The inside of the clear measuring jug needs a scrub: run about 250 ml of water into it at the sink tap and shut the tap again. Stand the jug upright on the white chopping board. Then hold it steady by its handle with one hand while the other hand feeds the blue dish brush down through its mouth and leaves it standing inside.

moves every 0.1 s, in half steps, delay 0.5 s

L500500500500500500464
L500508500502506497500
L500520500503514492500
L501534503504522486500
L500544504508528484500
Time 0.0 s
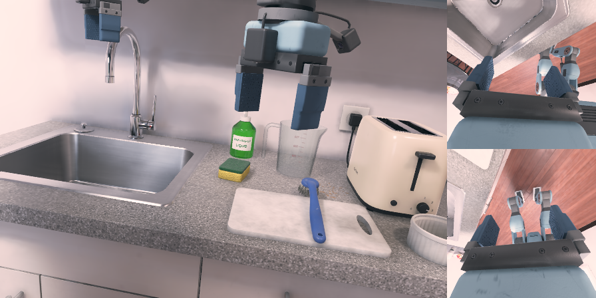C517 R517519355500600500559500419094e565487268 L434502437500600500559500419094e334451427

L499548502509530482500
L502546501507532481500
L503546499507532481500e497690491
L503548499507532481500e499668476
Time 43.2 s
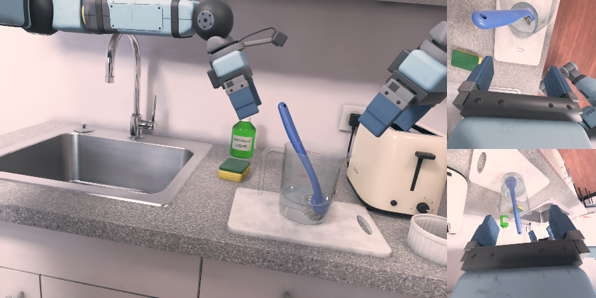C517 R563521375469588535425500434094e567501261 L516527411549587492485500401094e397490444

hold
hold
hold
hold
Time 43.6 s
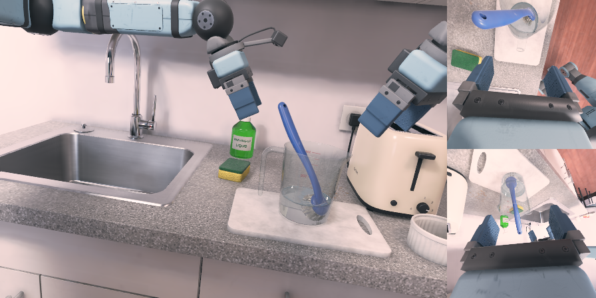C517 R563521375469588535425500434094e567501261 L516527411549587492485500401094e397490444

hold
hold
hold
hold
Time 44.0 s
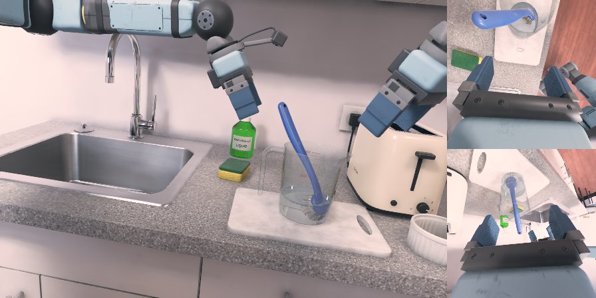C517 R563521375469588535425500434094e567501261 L516527411549587492485500401094e397490444

hold
hold
hold
hold
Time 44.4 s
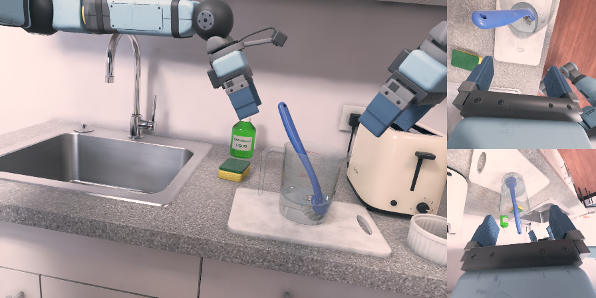C517 R563521375469588535425500434094e567501261 L516527411549587492485500401094e397490444

hold
hold
hold
hold
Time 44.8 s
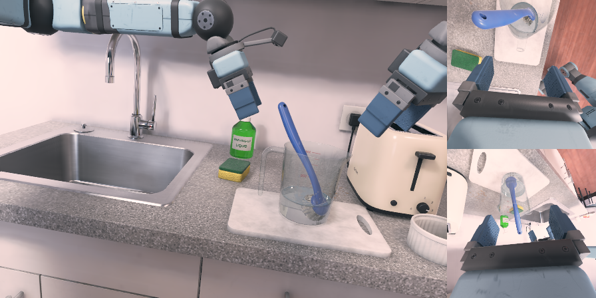C517 R563521375469588535425500434094e567501261 L516527411549587492485500401094e397490444

hold
hold
hold
hold
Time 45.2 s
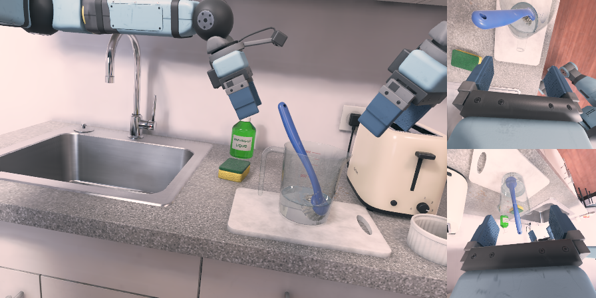C517 R563521375469588535425500434094e567501261 L516527411549587492485500401094e397490444

hold
hold
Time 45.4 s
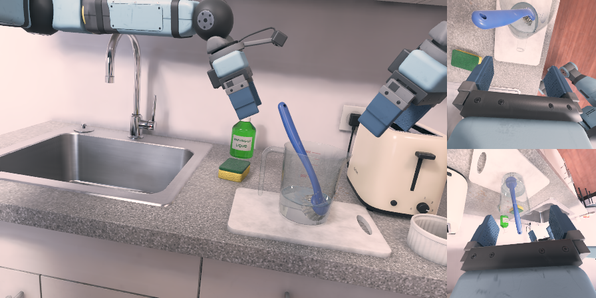C517 R563521375469588535425500434094e567501261 L516527411549587492485500401094e397490444

hold
hold
hold
hold
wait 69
done
